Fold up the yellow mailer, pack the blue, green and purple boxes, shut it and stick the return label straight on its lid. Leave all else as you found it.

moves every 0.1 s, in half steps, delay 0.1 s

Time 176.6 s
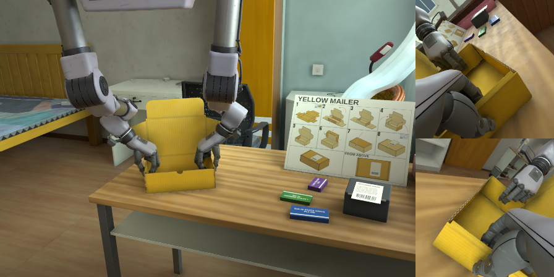C519 R494634551502600502401502490020t514530626i522565626m505565625r488541559l473538557e504546488 L438635546502600502400502503003t516464625i521445624m505447622r488457555l472460551e416544482

R507516504481500496500t506542482i498481493m500485494r500501499l500500498
R507516504480500498500t506542481m500487494r500500499l500500498
R507518504482500499500r500499499l500500498
R508518502486500501500r500499500l500500498
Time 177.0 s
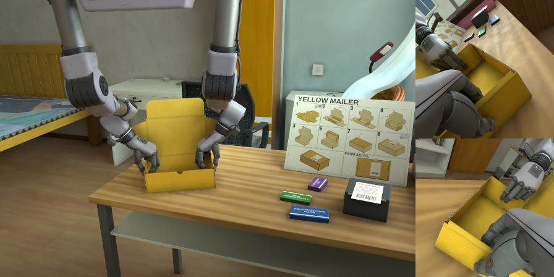C519 R494634551505600493401504488016t514531626i522562625m505563624r488543556l473538555e503545494 L438635546502600502400502503003t516464625i521445624m505447622r488457555l472460551e416544482

R509518501489502503500l500501498
hold
Rl500501498
Rt501520494i499494500m500493501
Rt503527490i499487495m500488494
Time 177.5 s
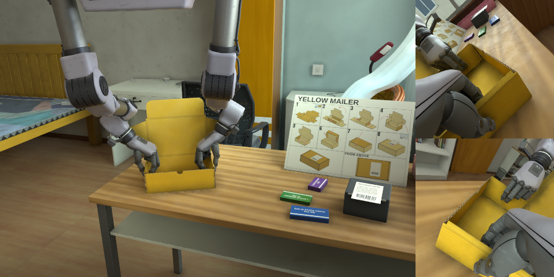C519 R494634551505600492401504488016t514531626i522562625m505562624r488543555l472539552e503545494 L438635546502600502400502503003t516464625i521445624m505447622r488457555l472460551e416544482

Ri499487495
Rr500500501
R511516502t503527490
Rm500489494
Ri499488495
hold
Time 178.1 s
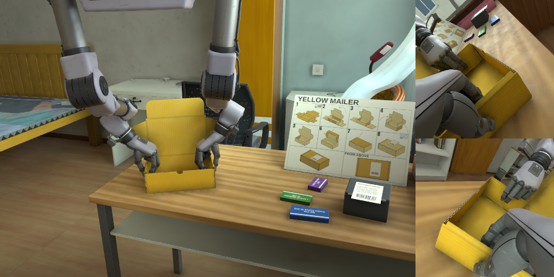C519 R493635551505599491401504488016t513530626i522560625m505561623r488543555l472539552e503545495 L438635546502600502400502503003t516464625i521445624m505447622r488457555l472460551e416544482

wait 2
R506516501t503518495i500497499m500499501r501497510l500498507
R504518500t504530489i499491497m500494498r500497508l500499505
R502520501t506539483i499486495m500489496r500499505l500500501
R500522500r500500503
R502522501r500500502
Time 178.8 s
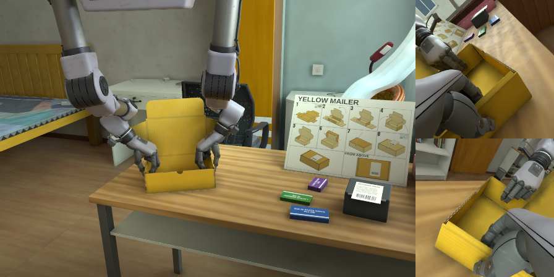C519 R493635551506600492401505488014t514530626i522559624m505559623r488543555l473539555e503545494 L438635546502600502400502503003t516464625i521445624m505447622r488457555l472460551e416544482

R503522499i499487495r500500502l500501498
hold
Rr500500501l500501498
hold
hold
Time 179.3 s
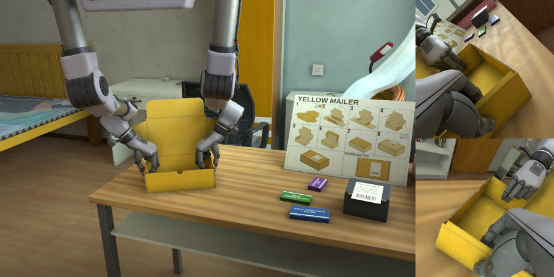C519 R493635551506599492401505488014t514530626i521558624m505559623r488543554l472540552e503545494 L438635546502600502400502503003t516464625i521445624m505447622r488457555l472460551e416544482

R503522499491504499500
R500522500492504493500
R500522500493502492500
R498522499493502492500l500501499
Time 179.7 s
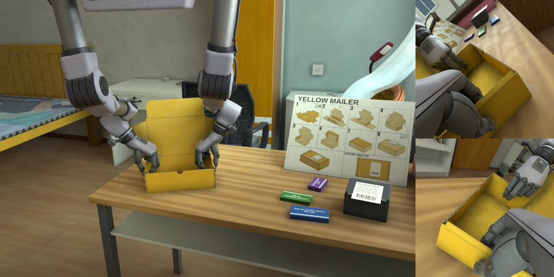C519 R494635551513599492401512488012t514531625i521558624m505558623r488543554l472540552e500545494 L438635546502600502400502503003t516464625i521445624m505447622r488457555l472460551e416544482

hold
R498520499494504499500
R498518499
R498518499494502503500
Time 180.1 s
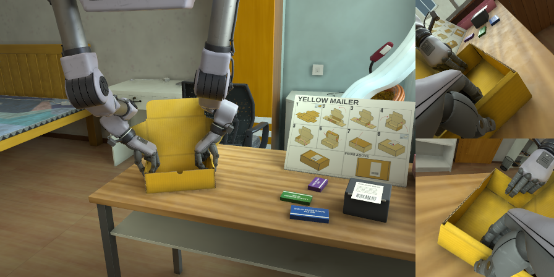C519 R494635551517598492402516489010t514532625i521557624m505558623r488543554l472541551e498545494 L438635546502600502400502503003t516464625i521445624m505447622r488457555l472460551e416544482

hold
hold
Rt503522493i499488494m500488493
Rt503524492
Ri499488495
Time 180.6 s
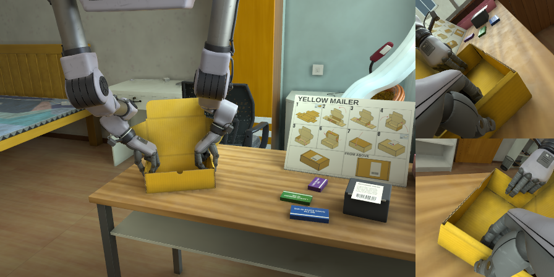C519 R494636551517598492402516488010t514531625i521556623m505556622r488543553l472541551e498545494 L438635546502600502400502503003t516464625i521445624m505447622r488457555l472460551e416544482

R498516499t503525492
Rt503524493
hold
Rt503524493
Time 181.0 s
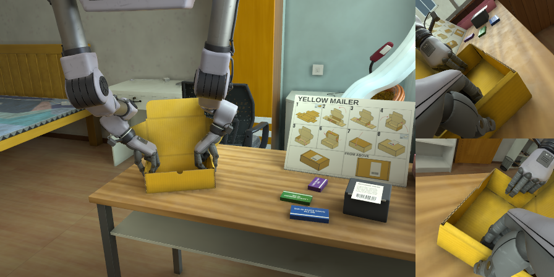C519 R493636551516598491402515489010t513530626i521554623m505555621r488543553l472541551e498545494 L438635546502600502400502503003t516464625i521445624m505447622r488457555l472460551e416544482

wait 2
R501516498
R501518498
R501520498
R503522499
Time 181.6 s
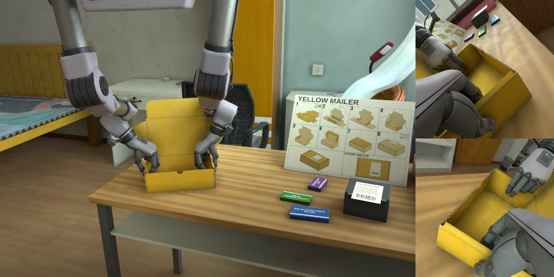C519 R493636551517598492402516489009t513529626i521553623m505554621r488542552l472541551e498544494 L438635546502600502400502503003t516464625i521445624m505447622r488457555l472460551e416544482

Ri499491496
R503520499t503524493i499491495m500491494
Ri499490495
Ri499490495m500491494
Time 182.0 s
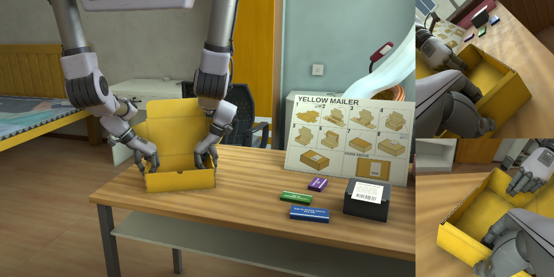C519 R493636551517598492402516488008t514529626i521552622m505552619r488542552l472541551e498544494 L438635546502600502400502503003t516464625i521445624m505447622r488457555l472460551e416544482

Rt502523494i499490495m500491494
R503518499496502507500t502517496i500506503m500506505r500498514l501497508
R504512500501502510500t504529490i500500501m500502502r500498512l501497506
R507508500505500512500t505540483i500494498m500497500r500500509l500499502
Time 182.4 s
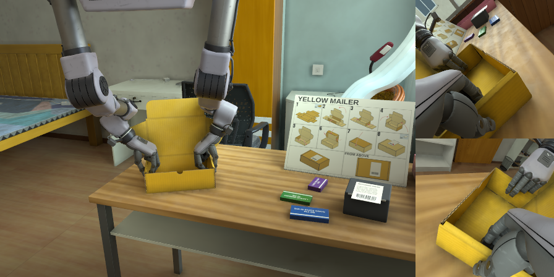C519 R493636552515599495402515489010t515530626i521554624m505555622r488541554l473538557e499545493 L438635546502600502400502503003t516464625i521445624m505447622r488457555l472460551e416544482

R506506497504500514500t505540482m500493496r500501505
R507502495502500517500i499493496m500494497r500500502l500500498
R509500496500502516500m500497499l500501498
R508500498499504513500i500496498m500498500r500499500l500501498
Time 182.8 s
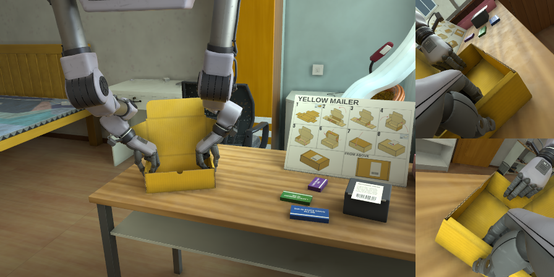C519 R494635552508600500401508487004t516532626i521551622m505550620r488544557l473538554e502545491 L438635547502600503400502503003t516464625i521445624m505447622r488457555l472460551e416545482

R507500500498504511500l500501498
Rt502538482r500499499l500501498
Rm500498498l500501498
hold
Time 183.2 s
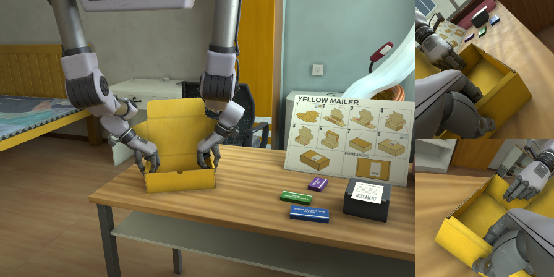C519 R494635552507600500401507487004t516532626i521551622m505551621r488544557l472540552e503545491 L438635547502600503400502503003t516464625i521445624m505447622r488457555l472460551e416544482

R507502500494504506500
R506506501487506506500
R508510502480506507500
R509514505478506506500m500498499
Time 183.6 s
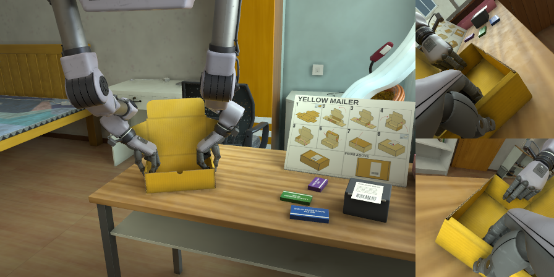C519 R494635551506600495401506487006t514530626i521551622m505551620r488544555l472540551e503545493 L438635547502600503400502503003t516464625i521445624m505447622r488457555l472460551e416544482

R509518508481506505500t505539483i500495498m500497499
R508518502483506506500
R507518500
hold
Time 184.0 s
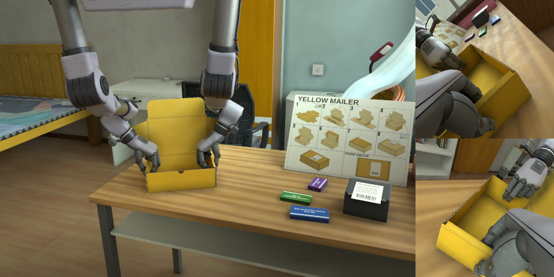C519 R494635552508599490401506487006t512529626i521550622m505550620r488543554l472540551e503545497 L438635547502600503400502503003t516464625i521445625m505446623r488457555l472460551e416544483

R507518500489506507500
hold
hold
R504512500493504505500t504526492i500498499m500499499r500500501 L498510496t502478492i499509497m500505498
R503506502496502502500t501505499i500499500m500499500 L498506499498500499500t500496499i500502500m500501500
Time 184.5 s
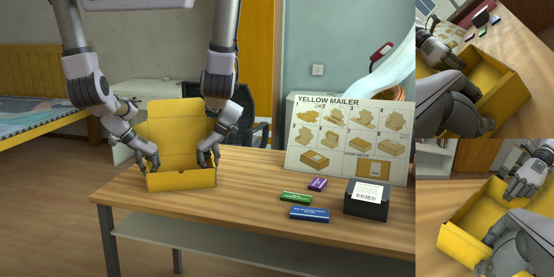C519 R494635552508599490401507487006t512529626i521550622m505550620r488543554l472540551e502545496 L438635547502600503400502503003t516464625i521445625m505446623r488457555l472460551e416544482

R502504501495502504500t500499500i500501500m500501500 L500504500t500501500i500499500m500499500
R502500501497502505500 L500502500501500498500
R502494501501502514500t500499500i500502500m500502500 L500496500502498497500t500500499i500499499m500499499
R503488499504502525500 L500490500500498496500t500500499m500499500
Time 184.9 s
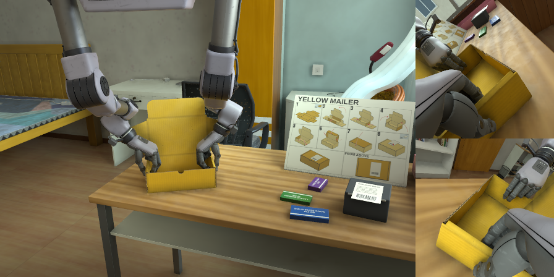C519 R494635552508599492401507486010t512527626i521551622m505551620r488543555l472540551e503545495 L438635547503600503400503504008t516466625i521442625m505445623r488457555l472460551e416545482

R504478498507504527500t500497499i500504500m500504500r500500499 L502480501502498489500t500503500i500497500m500496500r500499500
R504470498508504526500t501495498i501512501m500512502r500498504l500499503 L500472500502498485500t499507499i501492500m500490501r500501504l500501503
R500462496512504523500t502495498i502519503m500519504r500497506l501498505 L497462498502496480500t499511499i501488500m500485501r500501505l501502505
R502456497513504521500t502495499i502523502m500520504r500498508l501498506 L497454498502496480500t499511499i501485499m500485501r500501505l501502506
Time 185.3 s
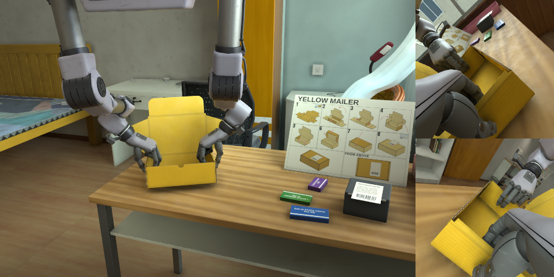C519 R494630552490599498401490488024t513523625i522562623m505561622r488542557l472540553e510546489 L439629547511599504401511502021t515471624i522435625m505437624r488458558l472460553e412545479

R504444498509504521500t501494500i502523500m500514502r500499506 L497444498500498479500t500510500i501485499m500488501r500501505l500501505
R504438500502502520500t501493500i501512500m500510501r500499505l500499503 L497440501499498481500t500509500i501489500m500490501r500501505
R502458501499502513500t501491500i501506500m500509500l500500502 L499458502500498488500t500509501i501493501m500490501r500502504l500500502
Rt500490500i500504501m500510500 Lt500510500i501494501m500490500
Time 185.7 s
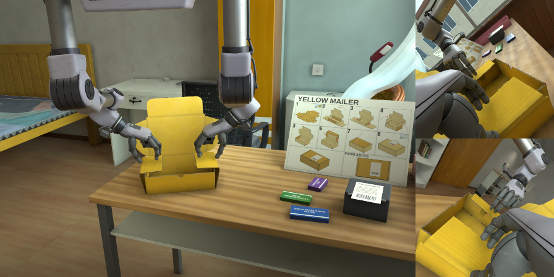C519 R494618552477597504403477490053t515515624i524585625m505580625r489540565l473537558e515546484 L439618547524597505403524500050t515484624i524418625m505420625r489459564l473462558e407544475

Rt500491500i501506501m500510500l500500501 L500500500t500510500i501493500m500490500
R500500500i500504500m500505500 Li500495500m500494500
Ri500501500 Lm500498500
Ri500499500
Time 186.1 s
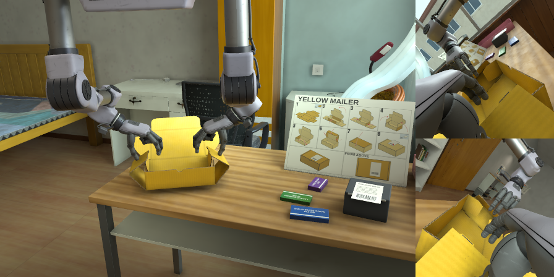C519 R494617552475597503403476490070t515505624i524591625m505590625r489540566l473537559e516546484 L439617547524597505403524500070t515495624i524411625m505410625r489460566l473462559e406544475

hold
R498502499i500499500
L500502500
hold
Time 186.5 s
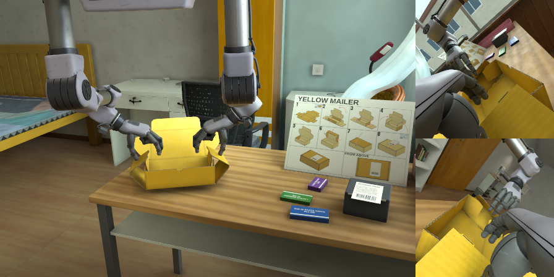C519 R494617552475597503403476490070t515504624i524590626m505590625r489540566l473537559e516546484 L439617547524597505403524500071t515496624i524410625m505410625r489460566l473462559e406544475

R500502500
hold
hold
R476480486513494501500 L507488504506496497500t500499500m500501500
